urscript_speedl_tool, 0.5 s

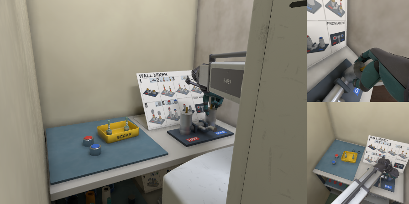R 287 333 1002, 0 100 1, 78 0 63, 45, tips 6 18 121, 25 75 123, 8 80 123, -8 29 64, -17 31 56. Base. Camera 433, 1 28 96, 100 -2 0

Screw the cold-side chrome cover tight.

speedl(in_tool([0.003, 0.000, -0.002, 0.00, 0.00, -0.33]), a=5)
rq_move(168)
set_thumb([-0.015, -0.065, 0.032])
set_index([0.005, 0.039, 0.011])
set_middle([0.001, 0.041, 0.014])
set_ring([0.001, 0.001, 0.002])
set_little([0.000, 0.000, 0.000])
set_base([0.000, 0.000, 0.000])
